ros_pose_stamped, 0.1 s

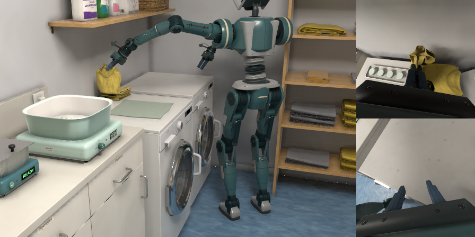R 453 176 119, 2 57 -82, 100 -4 0, 55. L 212 888 203, 25 66 -71, 75 -59 -28, 4. Base. Camera -2185 1299 703, 89 -32 -32, -34 -94 0
right_pose: {position: {x: 0.4530, y: 0.1764, z: 0.1187}, orientation: {x: -0.690, y: -0.659, z: -0.214, w: 0.208}}
right_gripper: {position: 0.0547}
left_pose: {position: {x: 0.2119, y: 0.8880, z: 0.2030}, orientation: {x: -0.854, y: -0.356, z: -0.261, w: 0.275}}
left_gripper: {position: 0.0041}
base: {forward: 0.0000, left: 0.0000, turn_left: 0.000}

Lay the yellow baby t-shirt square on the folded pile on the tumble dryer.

right_pose: {position: {x: 0.4532, y: 0.1761, z: 0.1186}, orientation: {x: -0.690, y: -0.659, z: -0.214, w: 0.209}}
left_pose: {position: {x: 0.2252, y: 0.8792, z: 0.1945}, orientation: {x: -0.856, y: -0.343, z: -0.248, w: 0.298}}
left_gripper: {position: 0.0000}
